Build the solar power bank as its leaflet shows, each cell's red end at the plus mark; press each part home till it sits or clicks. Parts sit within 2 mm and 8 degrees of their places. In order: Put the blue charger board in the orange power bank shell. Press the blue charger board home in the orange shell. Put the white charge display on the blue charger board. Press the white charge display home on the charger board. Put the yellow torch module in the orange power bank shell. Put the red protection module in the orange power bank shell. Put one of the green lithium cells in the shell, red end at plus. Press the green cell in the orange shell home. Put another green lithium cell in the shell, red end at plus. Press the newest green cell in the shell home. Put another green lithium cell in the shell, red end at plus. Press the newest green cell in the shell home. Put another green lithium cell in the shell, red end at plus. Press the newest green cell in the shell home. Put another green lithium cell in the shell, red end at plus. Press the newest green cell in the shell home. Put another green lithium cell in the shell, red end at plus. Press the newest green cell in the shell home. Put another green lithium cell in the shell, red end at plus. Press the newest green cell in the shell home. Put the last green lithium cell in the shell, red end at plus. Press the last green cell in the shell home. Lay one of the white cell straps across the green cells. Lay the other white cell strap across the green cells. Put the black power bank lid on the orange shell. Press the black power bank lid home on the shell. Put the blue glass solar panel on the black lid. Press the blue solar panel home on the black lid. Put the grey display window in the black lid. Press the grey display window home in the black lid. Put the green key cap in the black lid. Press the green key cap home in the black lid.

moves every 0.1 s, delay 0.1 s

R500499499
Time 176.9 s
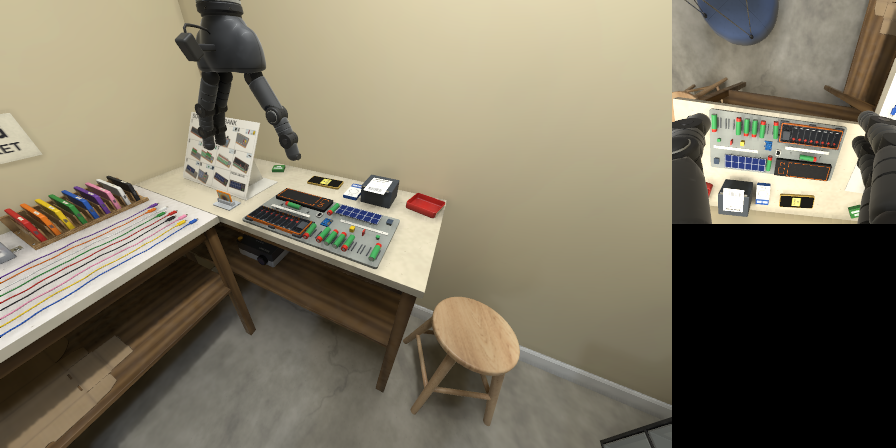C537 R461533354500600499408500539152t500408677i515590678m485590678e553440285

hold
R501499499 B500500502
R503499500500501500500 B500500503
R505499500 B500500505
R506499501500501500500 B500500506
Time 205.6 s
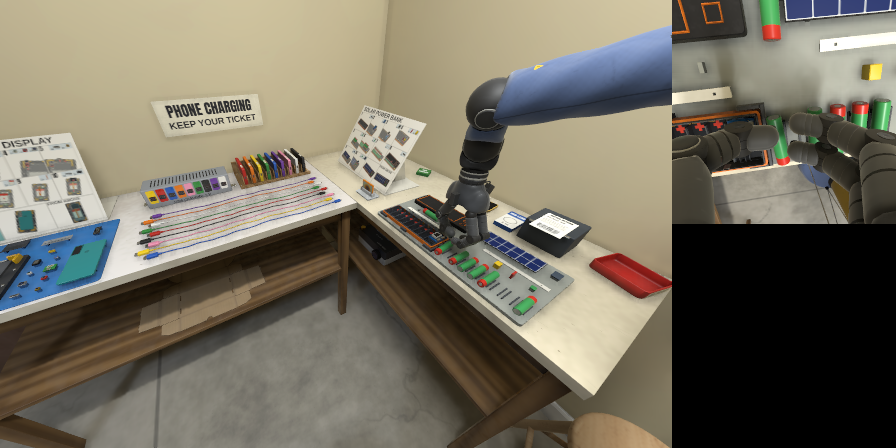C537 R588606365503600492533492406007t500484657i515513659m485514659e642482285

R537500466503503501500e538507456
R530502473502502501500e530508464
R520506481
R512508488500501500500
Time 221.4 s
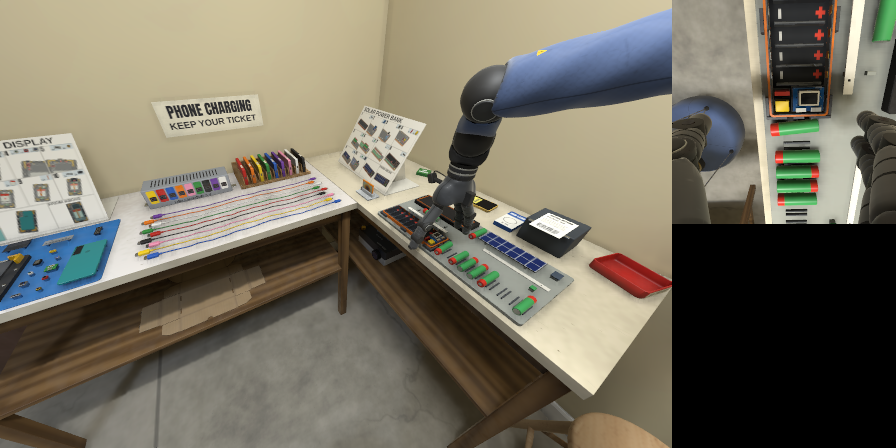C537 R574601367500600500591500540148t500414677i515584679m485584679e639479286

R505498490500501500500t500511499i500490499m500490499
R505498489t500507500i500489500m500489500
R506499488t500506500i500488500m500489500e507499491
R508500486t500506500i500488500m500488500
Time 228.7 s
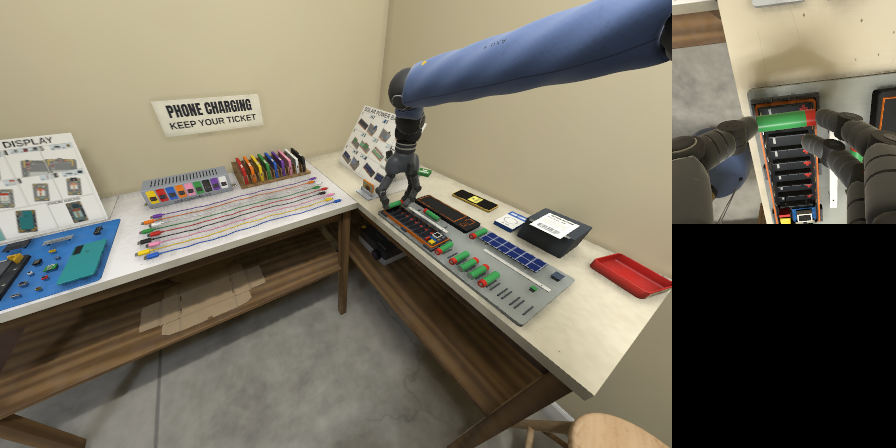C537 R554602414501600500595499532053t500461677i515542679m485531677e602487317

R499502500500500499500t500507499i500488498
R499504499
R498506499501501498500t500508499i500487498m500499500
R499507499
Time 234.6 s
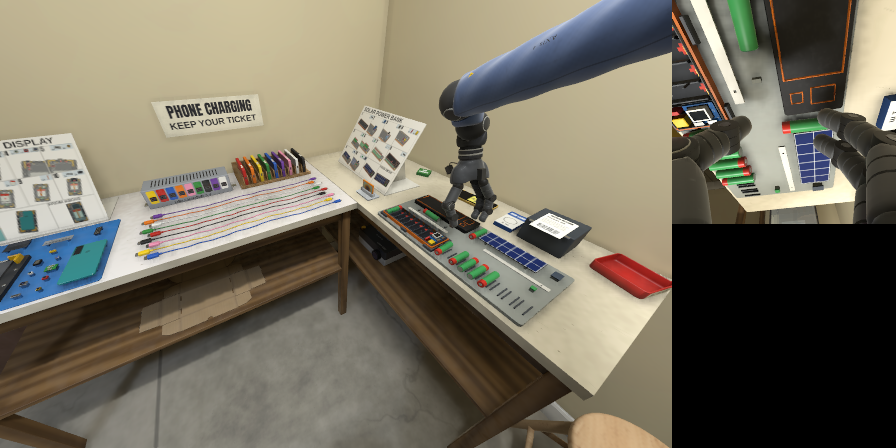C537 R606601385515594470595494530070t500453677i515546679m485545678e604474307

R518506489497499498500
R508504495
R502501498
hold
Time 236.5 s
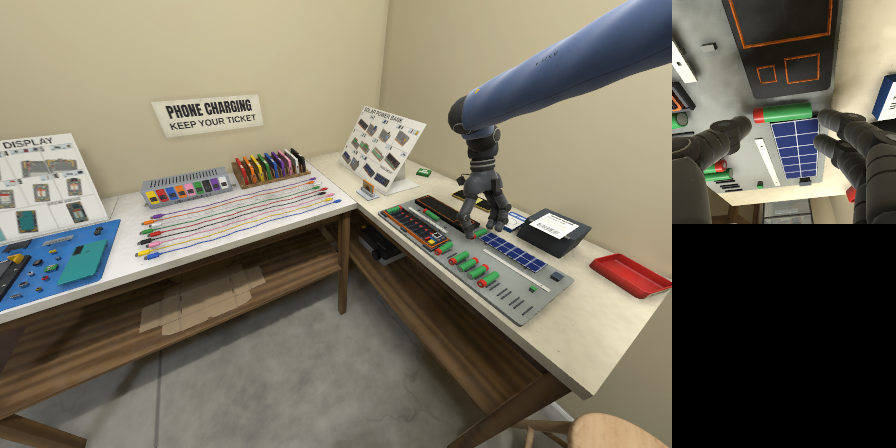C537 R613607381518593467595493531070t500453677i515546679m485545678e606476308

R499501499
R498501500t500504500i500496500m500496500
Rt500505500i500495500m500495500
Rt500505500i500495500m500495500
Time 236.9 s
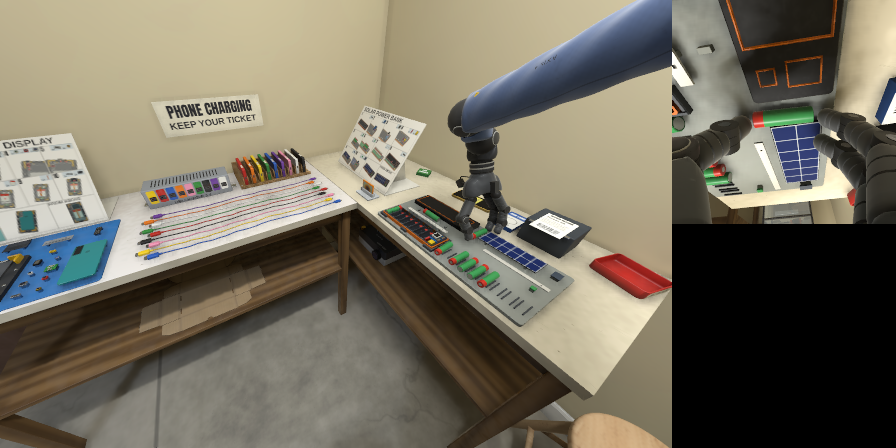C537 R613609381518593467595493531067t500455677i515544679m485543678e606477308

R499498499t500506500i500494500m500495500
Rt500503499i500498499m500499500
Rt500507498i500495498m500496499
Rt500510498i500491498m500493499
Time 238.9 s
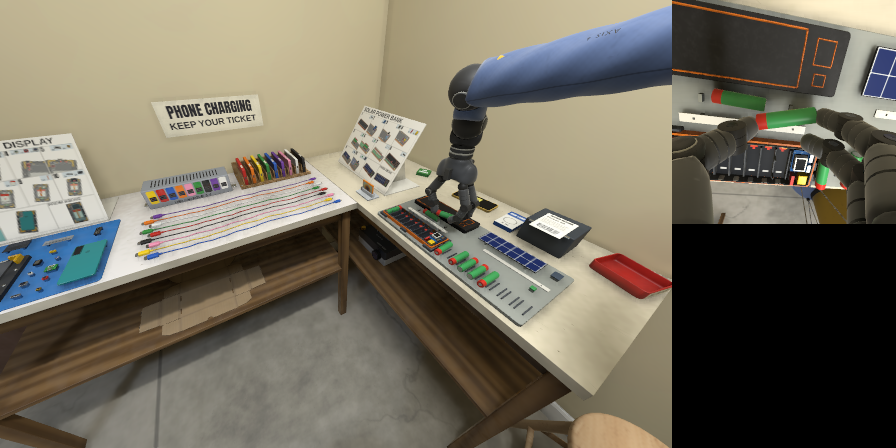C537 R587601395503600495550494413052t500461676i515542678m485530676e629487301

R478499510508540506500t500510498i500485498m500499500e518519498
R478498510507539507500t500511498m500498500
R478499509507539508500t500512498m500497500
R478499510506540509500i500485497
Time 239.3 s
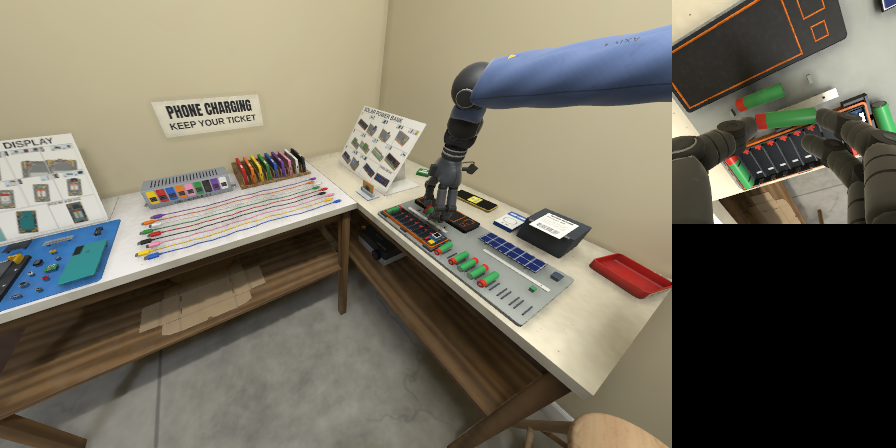C537 R577601400494600508487507401052t500461677i515542679m485530676e638497300

R476499511505539511500t500510498i500487498m500499500
R475498512505538512500t500507498i500488498m500502500e512524502
R475499512504537513500t500505499i500489498m500504501e510524503
R474499511503535513500t500504499i500490498m500505501e508523504
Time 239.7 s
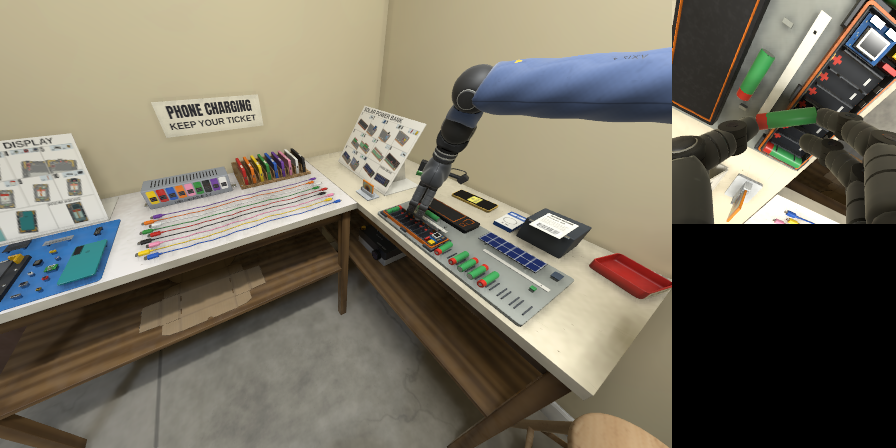C537 R567601406488597521435508425052t500461677i515543679m485529676e643506301

R476500511502530512500t500505499m500503500e505522506
R479501510502525511500t500508499i500487498m500499500e503519506
R483502508501519508500t500512497i500485497m500496499
R487502505501513506500
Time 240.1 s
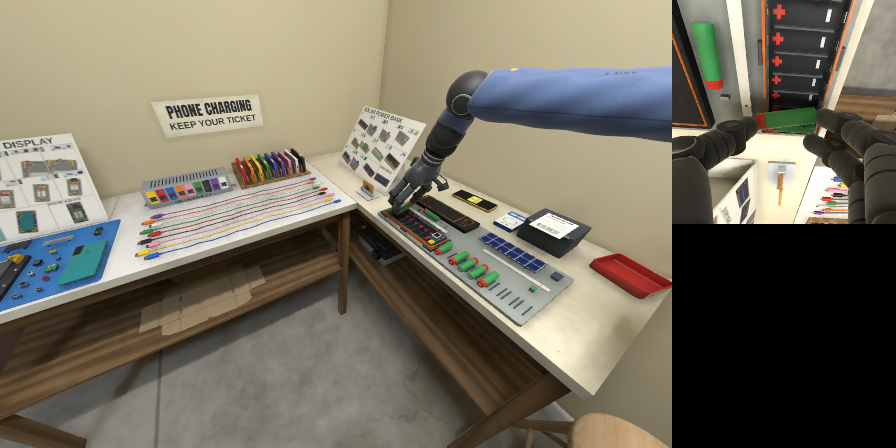C537 R558602411483594530409497458054t500461677i515542678m485532677e644513304

R492500502501506504500i500484497m500497499
Rt500510498i500486498
R499499499500500500500
Rt500509499i500487498m500501501
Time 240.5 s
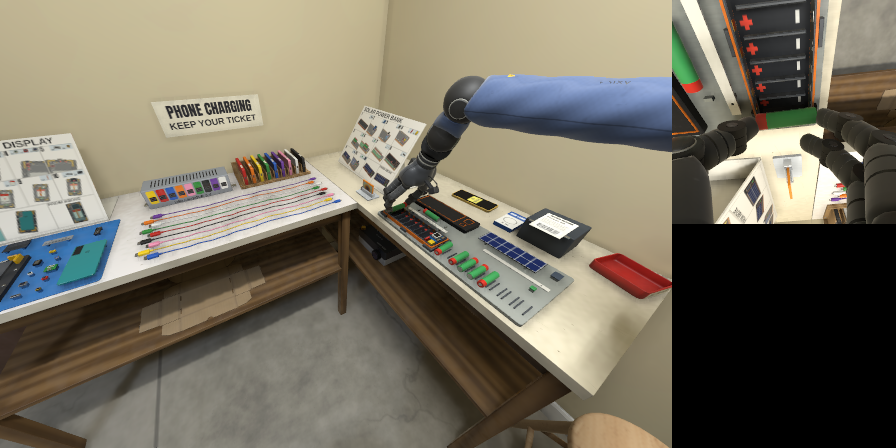C537 R556602412481593532406493466051t500462676i515542678m485529676e644515304

R499500500t500508499
R500502500
R500505500500500501500t500507499i500488498m500501500
R500507500m500501500
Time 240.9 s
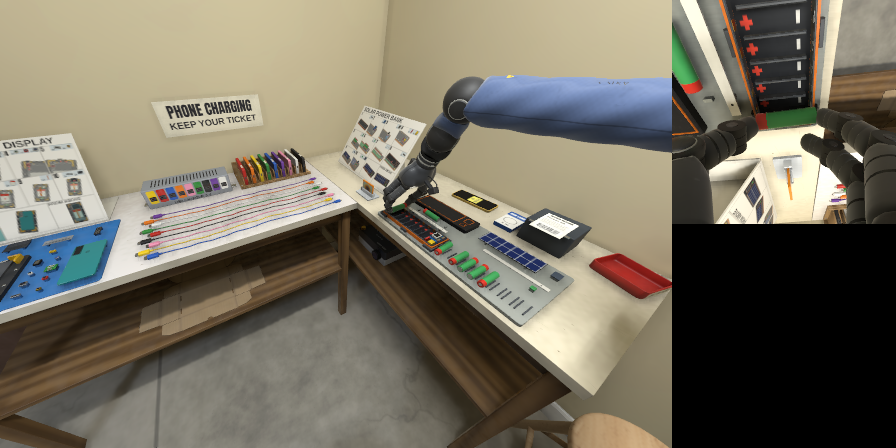C537 R556603412481593532406493466052t500461677i515543678m485530677e644515304

R500507500499501501500t500506499i500489498m500502500
R500505500
R499503500
R499502500t500508499i500487498m500499500
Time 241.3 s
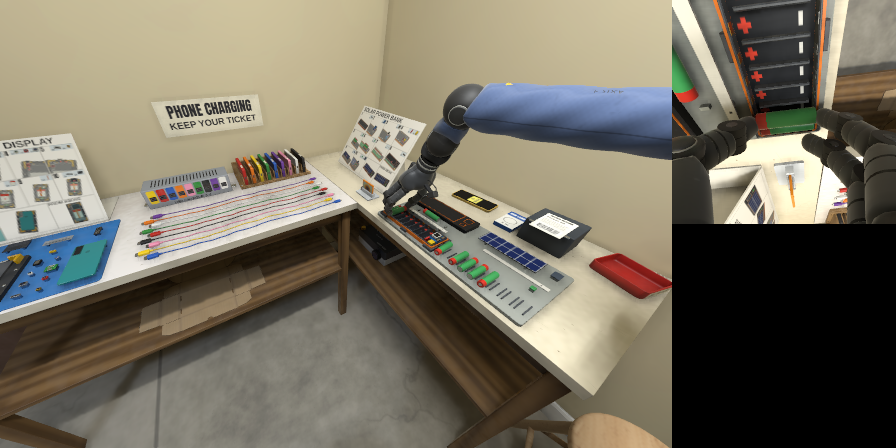C537 R556607412480593531406491467053t500461677i515542678m485531677e645518304

R499501499t500506499i500490499m500499500
Rt500502500i500497500
Rt500499500i500501500m500501500
Rt500498500i500502500m500503500
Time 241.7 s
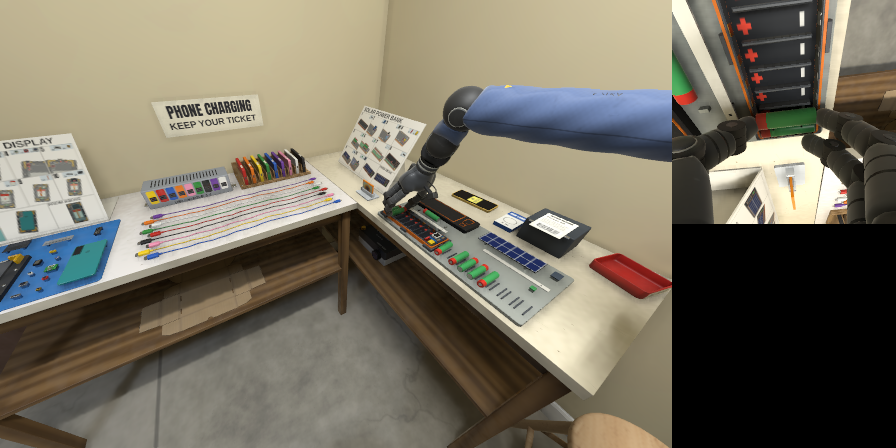C537 R556607412480593531406491466054t500460677i515543679m485531677e645518304

Rt500496500i500503500m500505500
Rt500496500i500504500m500506500
Rt500494500i500505500m500511501
Rt500496500i500502500
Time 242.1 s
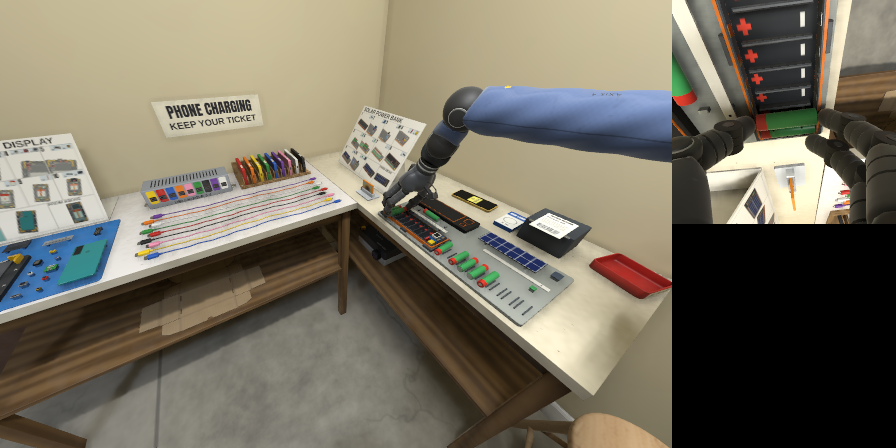C537 R556607412480593531406491466064t500456677i515547679m485538677e645518304

Ri500498500m500507501
hold
R499498500m500502500
R499492500
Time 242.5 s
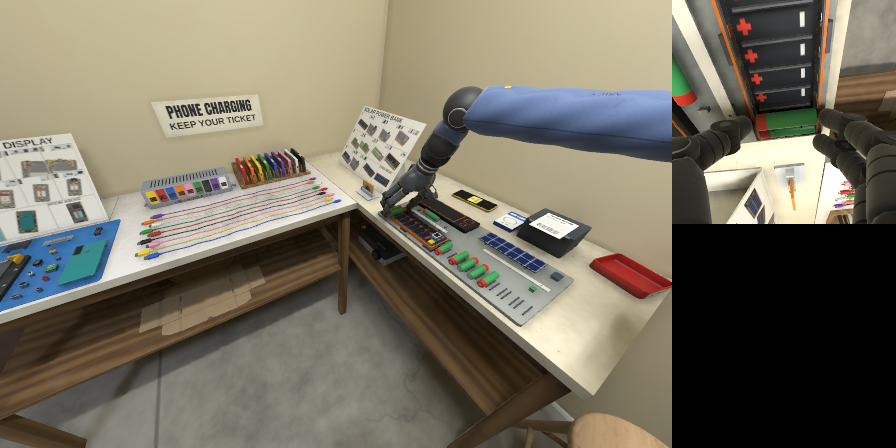C537 R556607412480593531406491467069t500454677i515546679m485544678e645518304

R498486499t500504500i500496500m500496500
R498482499t500512500i500488500m500488500
R499483499t500512500i500488500m500488500
R499488500500501500500t500512500i500487500m500488500
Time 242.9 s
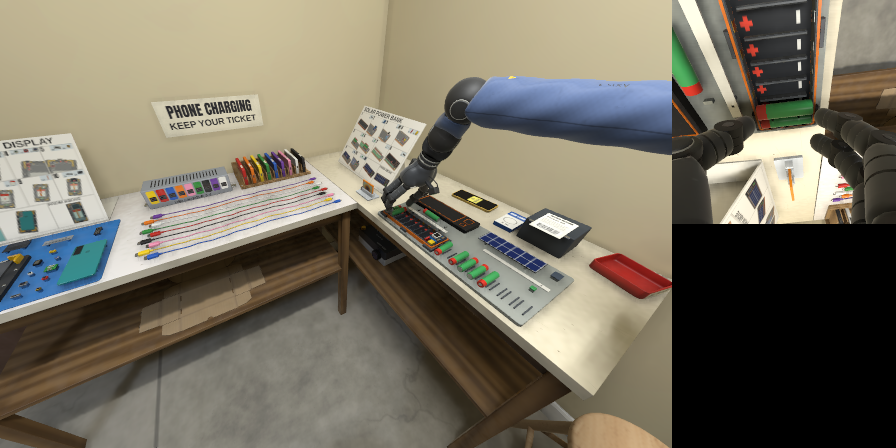C537 R556601412480593531406491467052t500462677i515537679m485536678e645515304

R498494500500502500500t500508500
R498498500500502500500t500505499i500496499m500497499
R498498499500502500500t500504500i500496500m500497500
R498499499500503500500t500503499i500497499
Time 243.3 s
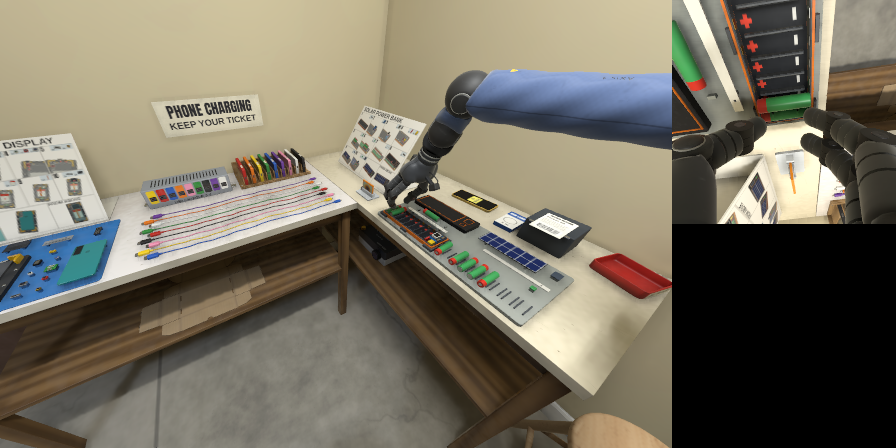C537 R556600412481593531405491469037t500470677i515529678m485530678e644514304

R498499499500503500500t500506498i500494498m500495499
R498500499500502500500t500501500i500499500m500499500
R498500499500502500500t500504499i500497499m500497499
R498501499500503500500t500499501i500499501m500498501
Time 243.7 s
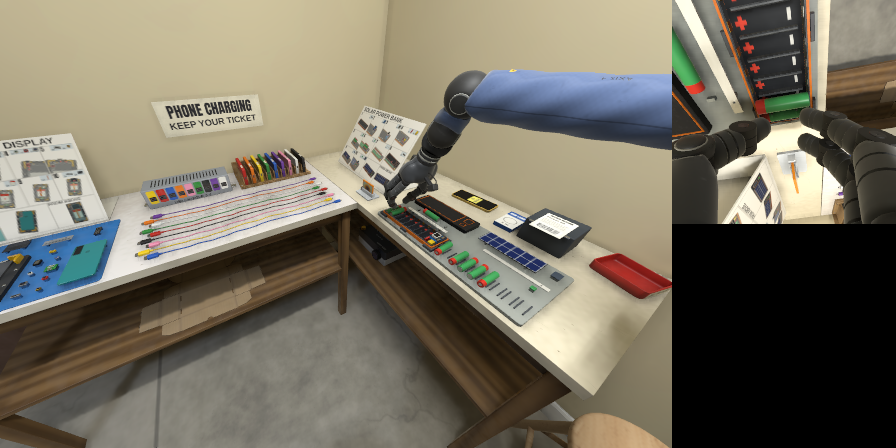C537 R556600412482593532404491472030t500474676i515526677m485527678e644515304

R498501499500503500500t500502500i500498500m500498500
R498502499t500499501i500500501
R499503500t500503500i500498500m500498500
R499503500t500499500i500500501m500500501
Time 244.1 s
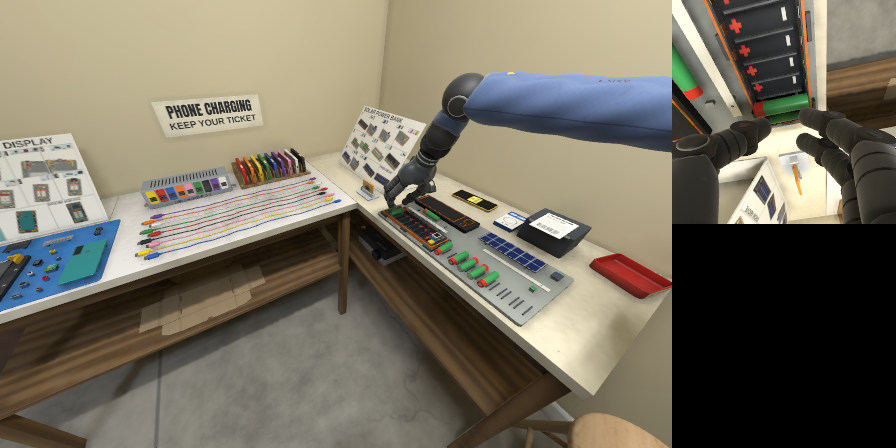C537 R556602412483593532404490475027t500475676i515525678m485525678e644516305

R499503500t500499500
R499504499i500501500m500501500e499501501
R499505499
R498506499
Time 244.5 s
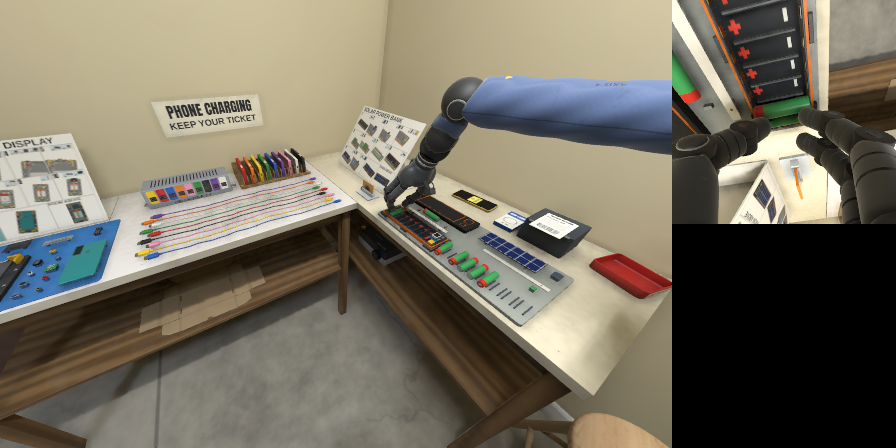C537 R556603412483593532404491475028t500474676i515525678m485525678e644515305

R498508500t500499501
R498508501
R498507501
R498507501i500501501
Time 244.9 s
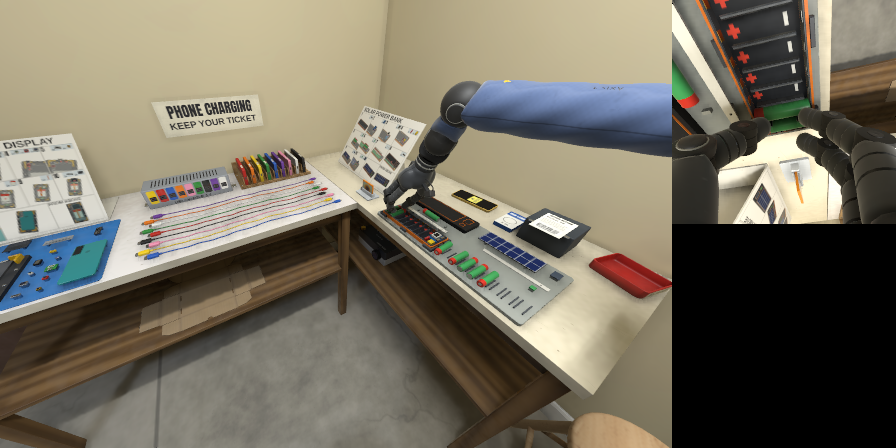C537 R556605412483593532404491475028t500474676i515524677m485525678e644516305

hold
hold
R499497499t500489501i500511501m500509500
R502488494t500477500i500523501m500517500
R510484479500499499500t500475500i500527500m500519500
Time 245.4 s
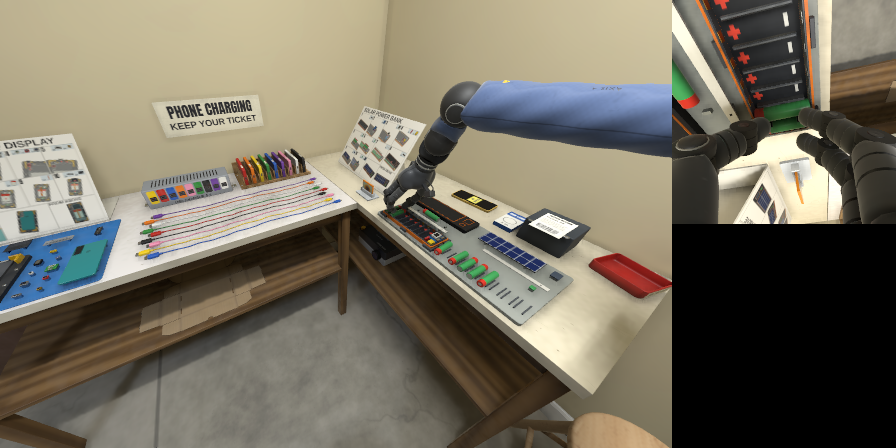C537 R556604411483593532404491475037t500469677i515529678m485529678e645516304

R520486461499498499500t500487500i500514500
R527493449497497498500t500497500i500503500e532495466
R530497445496497498500t500502500e532495463
R529499444496497497500e531496462
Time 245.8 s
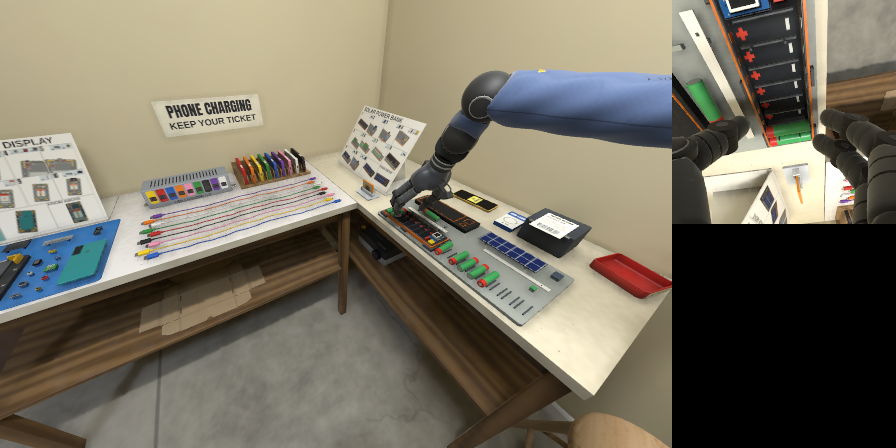C537 R565600395484594530404492473072t500452677i515547678m485545678e656512290

R529500444496497497500e530496460
R528499445496497497500t500501500i500499500e525484457
R527498448496497498500e522483457
R523500455496497498500e520492463
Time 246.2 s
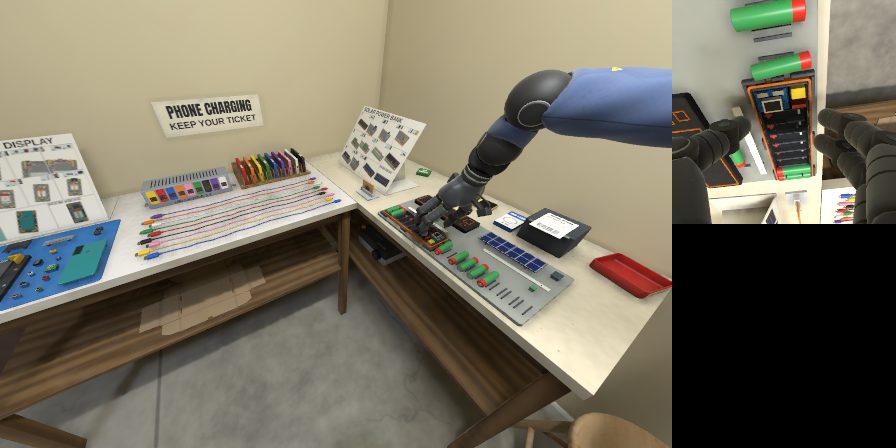C537 R577600372486596526405495469070t500453677i515546678m485545678e667507273

R520504463
R513507475497499499500
R507509485
R502506493
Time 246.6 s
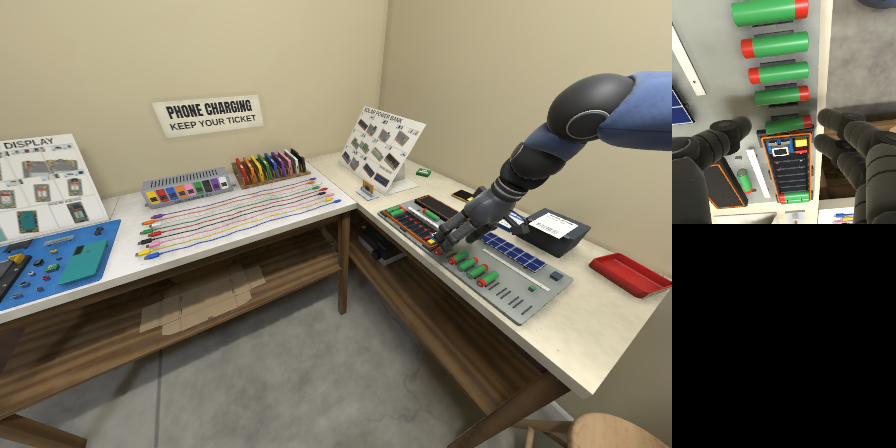C537 R584602359487597522406495467070t500453677i515545678m485545678e672509264

R500502497
hold
hold
R499503500
R499507499
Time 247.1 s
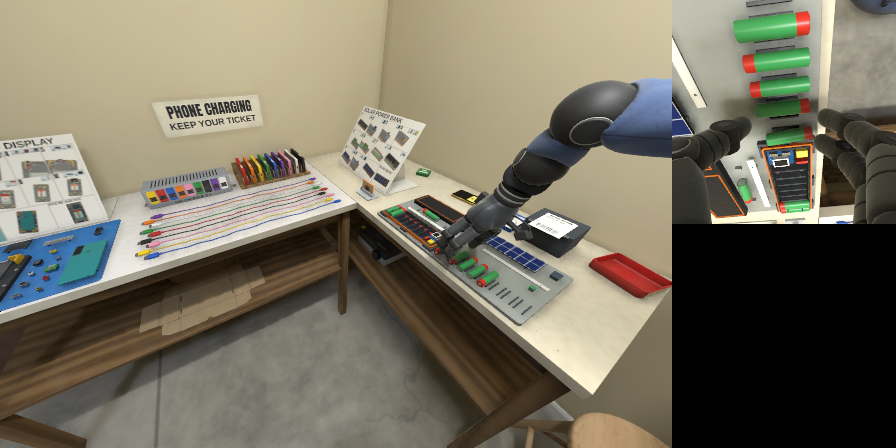C537 R585604357487597522406495467070t500453677i515545678m485545678e673510264

R499509499
R499507499
R499505499
R499503500
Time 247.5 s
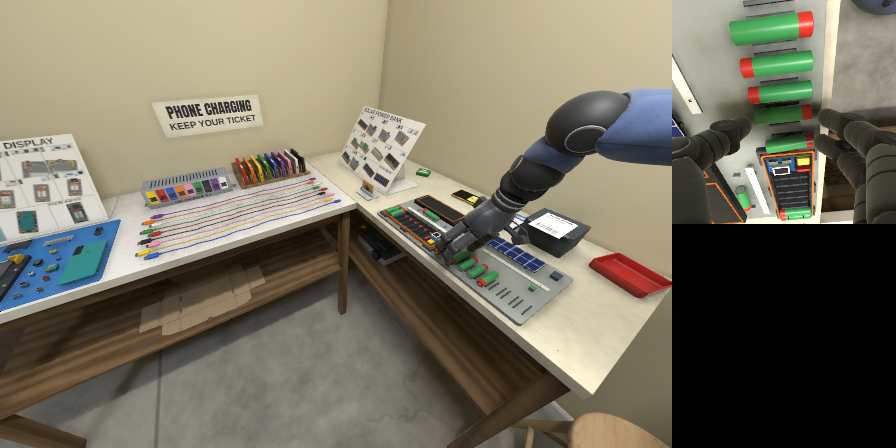C537 R585607357487597521406495467070t500453677i515545678m485545678e673511264

R499502500
R499501500t500504500i500496500m500496500
Rt500505500i500495500m500495500
Rt500505500i500495500m500495500
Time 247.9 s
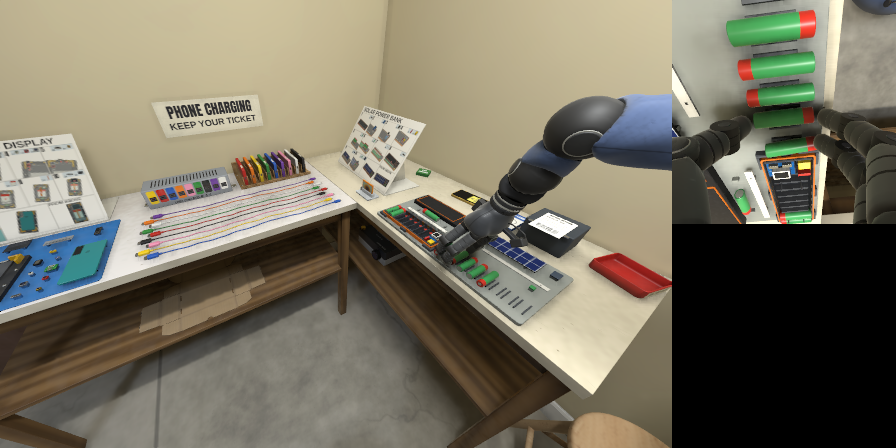C537 R585609357487597522406495467066t500455677i515544678m485544678e673512265

R499499499t500505500i500495500m500495500
Rt500501500i500499500m500499500
Rt500505499i500496499m500497499
Rt500509498i500492499m500494499
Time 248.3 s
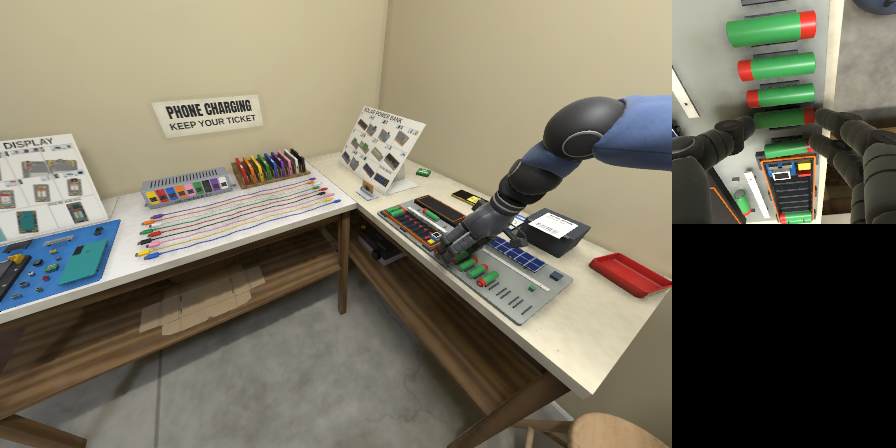C537 R585609357487597522406495467060t500458677i515541679m485539678e673512264

Rt500512497i500490498m500492498
R498497500m500494499
R498488500t500512498i500487498m500494499
R497479502500498499500i500486498e496488499
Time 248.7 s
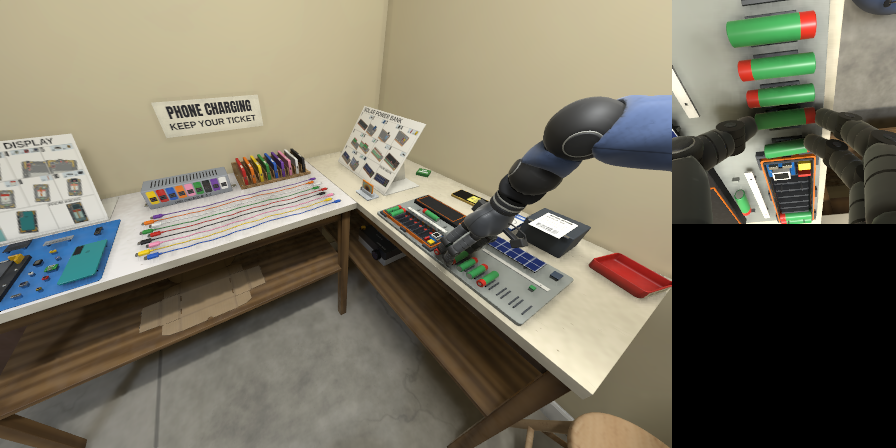C537 R585608357487597522406494467054t500461676i515542678m485532676e673512264

R493478510499487496500i500485498e487482511
R488484518499474492500e479481524
R485493523499465490500e473483532
R485496523499462490500e471483532
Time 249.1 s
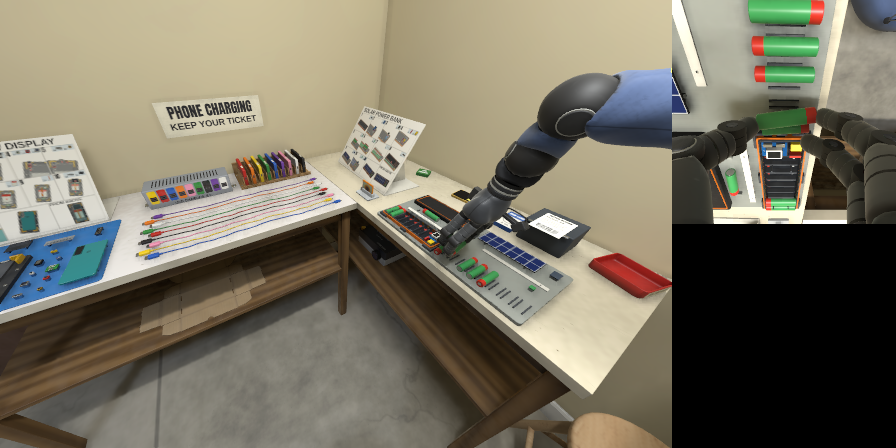C537 R582601363489598518417501445052t500462676i515543679m485529676e665504273

R486497522498460490500t500509499i500487498m500501501
R487498520498460491500t500508499e469481529
R487498519498460492500e463469524
R487498519497460493500t500507498i500488498m500501500e461469523
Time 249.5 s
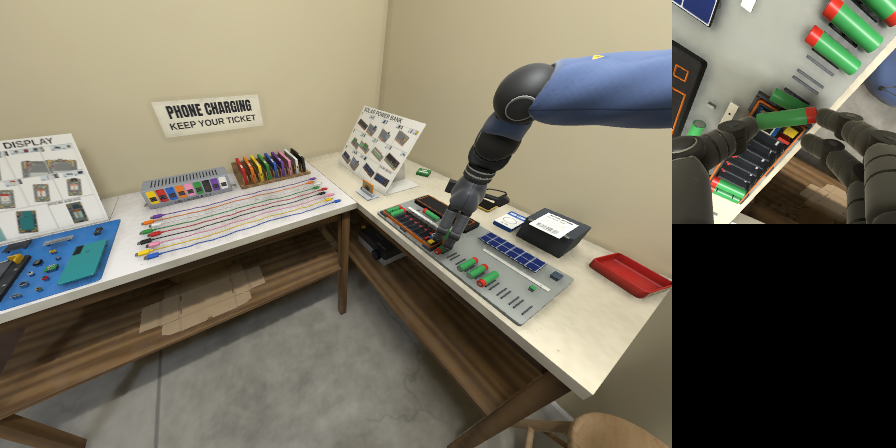C537 R577601371494599509461506408052t500462677i515543679m485530677e651494285

R487498518496460493500t500506499i500489498m500502500e462478524
R488499518496460494500t500505499e464486524
R489498518496460496500t500506499i500488498e464487523
R489498518495460497500t500508499i500486498m500499500
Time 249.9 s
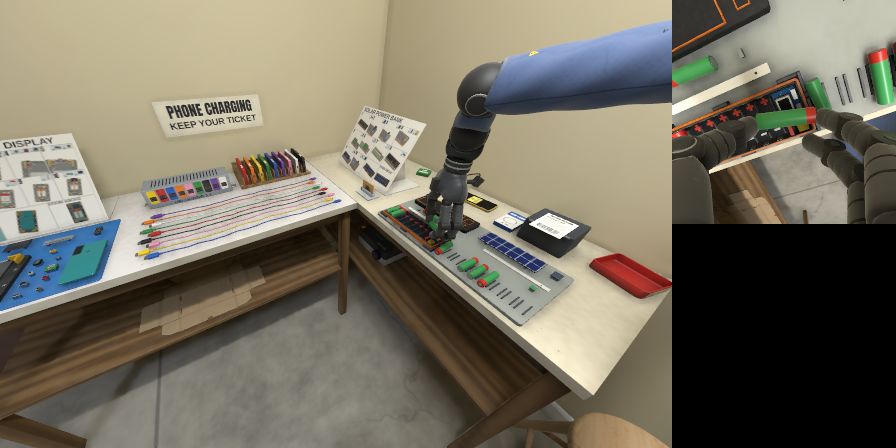C537 R573601379499600501519501402054t500461677i515542678m485532677e635485295

R488499517494460497500t500510498i500485498m500497500
R488499518494459497500t500511497i500485497m500497499
R487498518494459499500i500485497m500497499
R488499518493460500500t500510498i500487498m500499500e453490521
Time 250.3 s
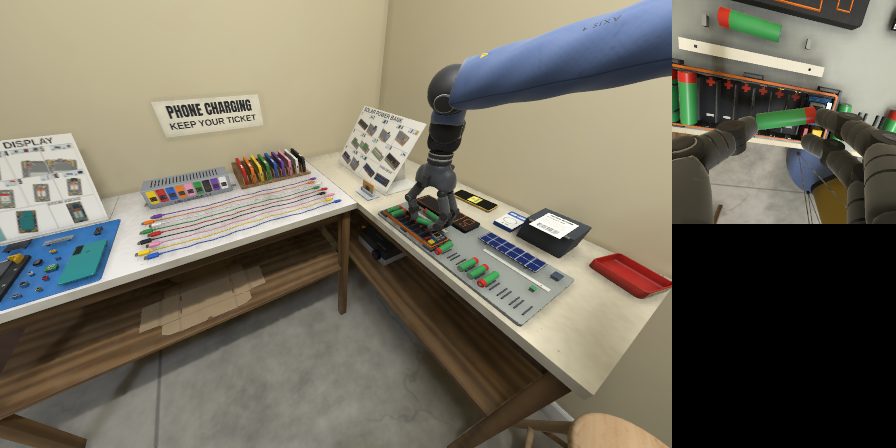C537 R569601387504600493570492429052t500461676i515542678m485530677e618480304

R488499519492460500500t500508498i500487498m500501500
R487498520492460500500t500508499
R486499521492462502500i500488498e451502523
R487500520492464503500i500486498e452506522
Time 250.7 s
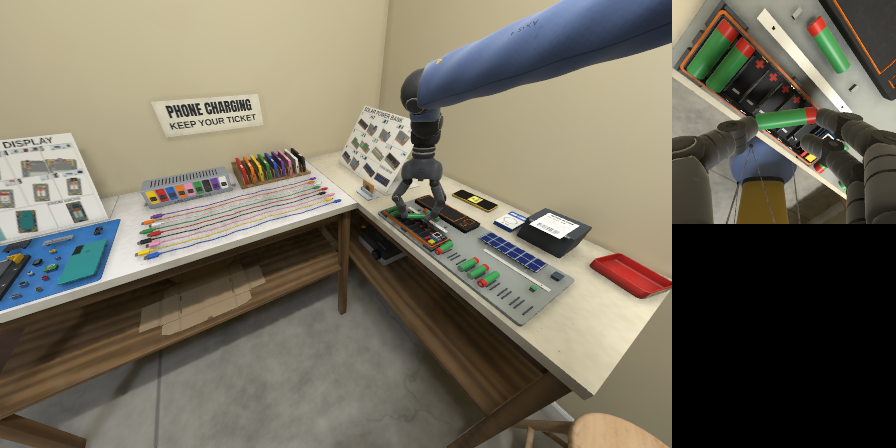C537 R564601395509598485597488481052t500461676i515542678m485530677e597477312

R489501519492468503500e452506519
R489500517494474502500
R490501513495480501500
R493502509497486501500
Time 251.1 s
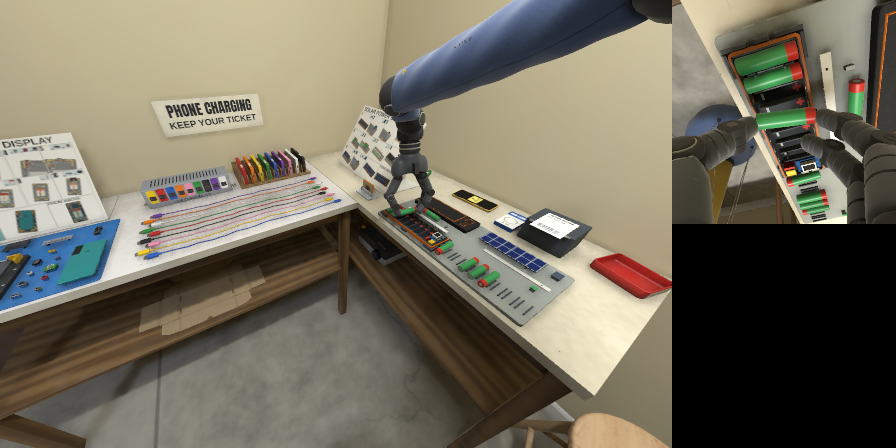C537 R560601403513597479597493524053t500461677i515542679m485530676e579478319

R496501504499493501500
R499500501
R500499499
hold
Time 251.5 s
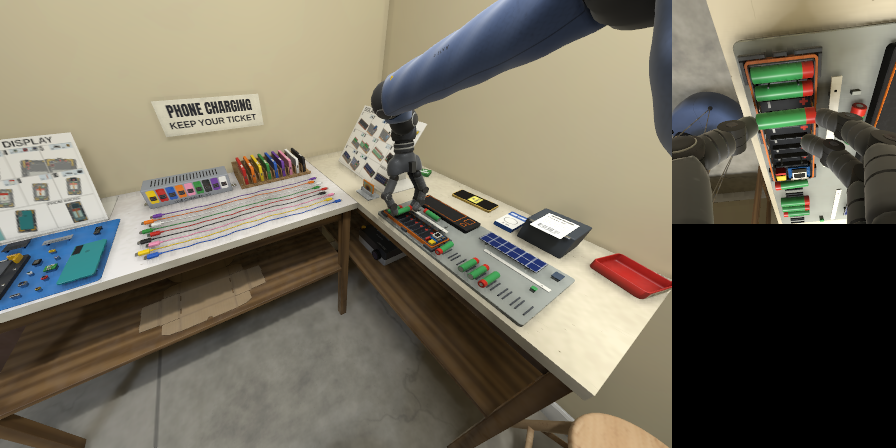C537 R559602405514597478594494533053t500461677i515542679m485530676e576478320

hold
Ri500488498
hold
R499499498
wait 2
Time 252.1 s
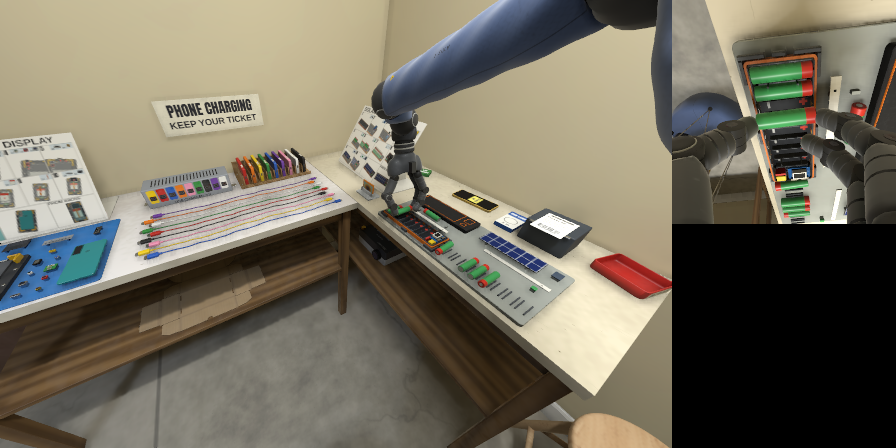C537 R559602404514597478594494533053t500461677i515542678m485530676e577478319

hold
R498501500
R498503500500500499500
R499506500
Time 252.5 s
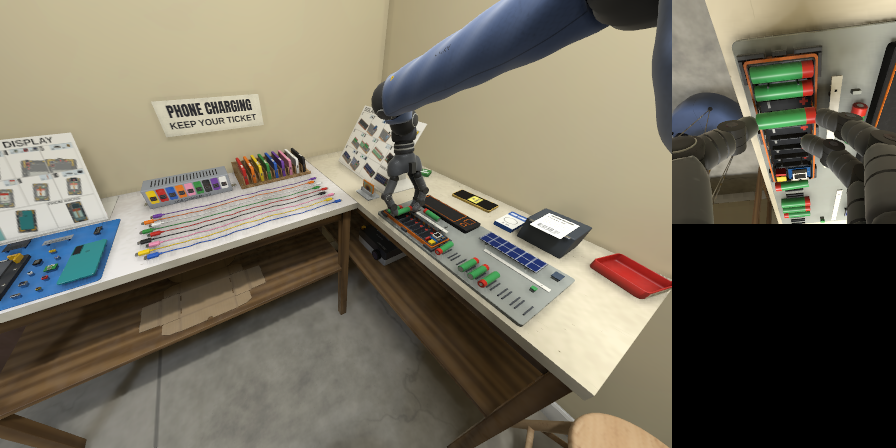C537 R559603404514597478594494533053t500461677i515542678m485530676e576479320

R499507499500501499500
R499506499
R499503499
R499501500
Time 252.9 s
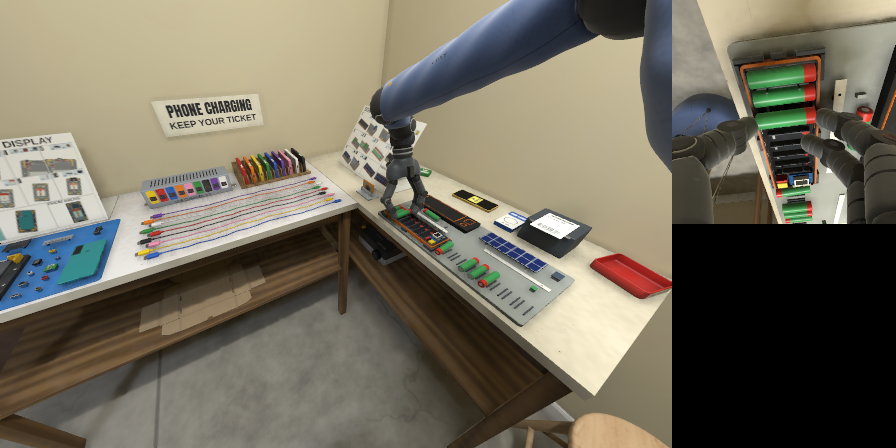C537 R559606404514596478594493532053t500461677i515542678m485530676e577480321

R499501500t500506499i500490498
Rt500502500i500497500
R499499499t500499500i500501500m500501500
Rt500498500i500502500m500502500
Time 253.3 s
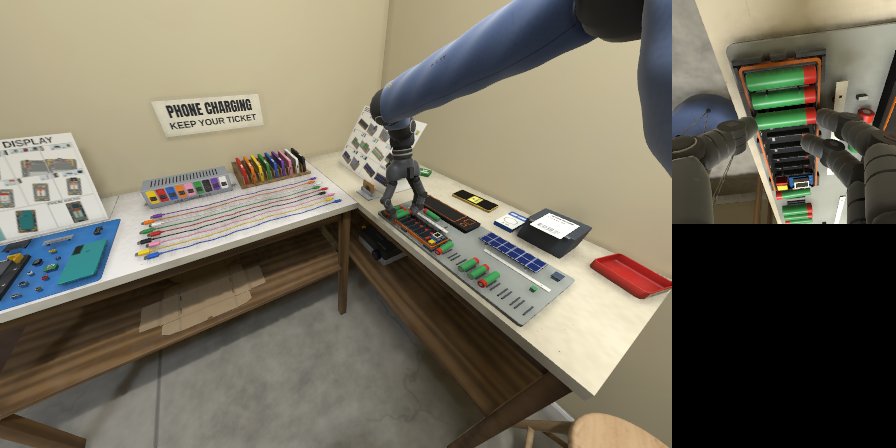C537 R559606404514596478594493532054t500460677i515543679m485530676e577481321

Rt500497500i500503500m500504500
Rt500496500i500504500m500505500
Rt500494500i500505500m500512501
Ri500502500
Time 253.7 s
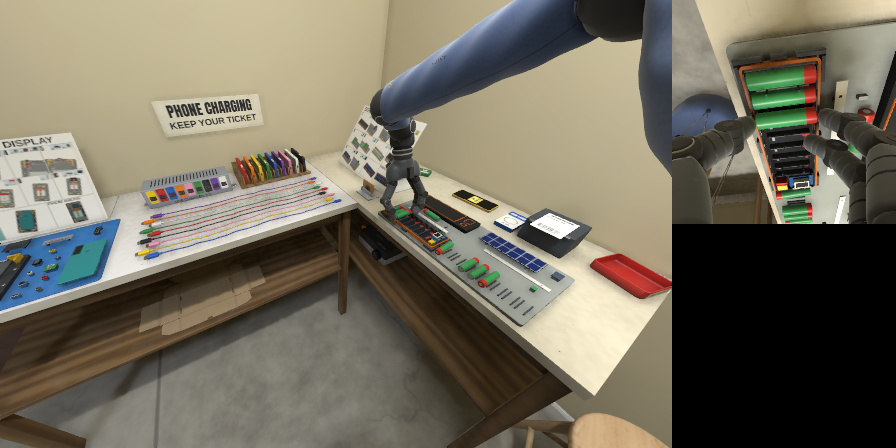C537 R559606404514596478594493532063t500456677i515547679m485536677e577481321

Rt500497500i500498500m500509501
hold
R499498499
R499493499
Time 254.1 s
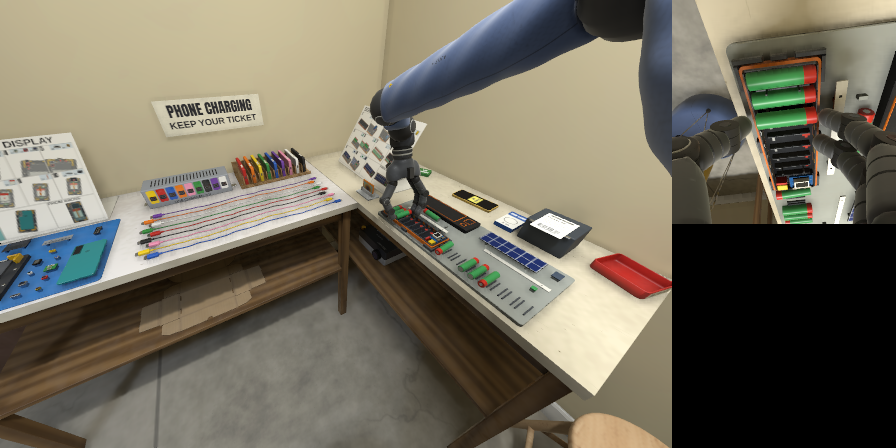C537 R559606404514596478594493532069t500453677i515546679m485544678e577481321

R499487500t500504500i500496500m500496501
R499483500t500512500i500488500m500488501
R499484499t500512500i500488499m500488500
R499489499500501499500t500512500i500487500m500487500
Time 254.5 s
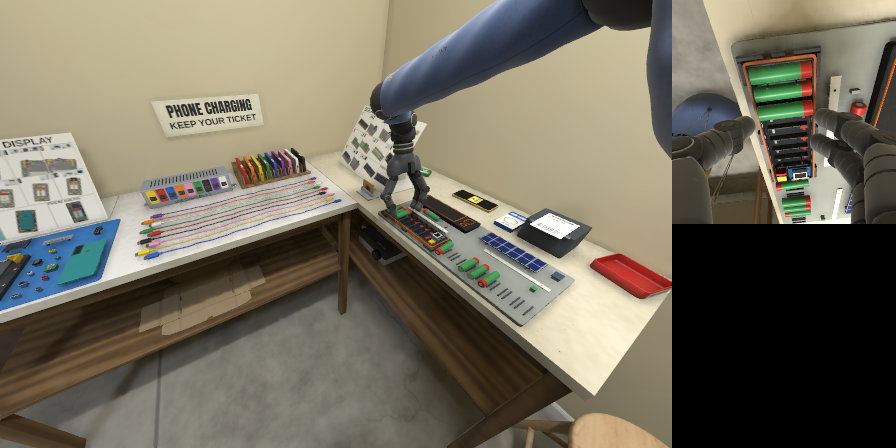C537 R559601404514596478594493532052t500462677i515537679m485536679e575478319

R499494500500502499500t500508500m500493500
R499497500500502500500t500504499i500497499m500497499
R500498500500502500500t500503500i500497500m500497500
R500498499500503500500t500503499i500497499m500498499
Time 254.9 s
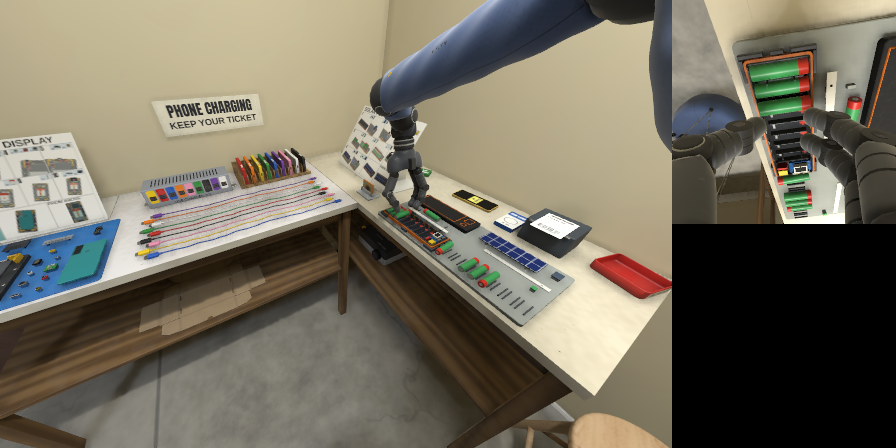C537 R559599405514596478595493530037t500470676i515530678m485529678e575477319

R500499499500503500500t500507498i500494499m500495499
R500499500500503500500t500501500i500499500m500499500
R500500500500502500500t500503500i500498500m500497500
R499501500500502500500t500500502i500499501m500499501
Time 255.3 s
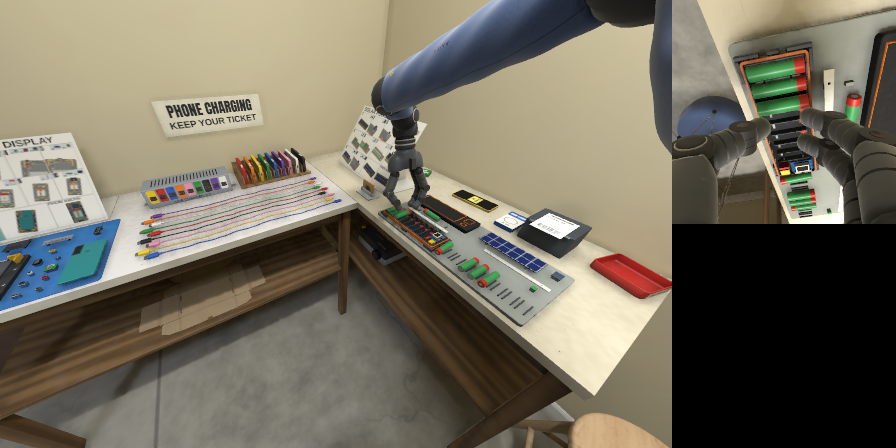C537 R559599405513596477596493526031t500473676i515527678m485526678e576478319

R499502499501502500500t500502500i500498500m500498500
R499502499501502500500t500500501
R499503499500501500500
R499504499t500499500
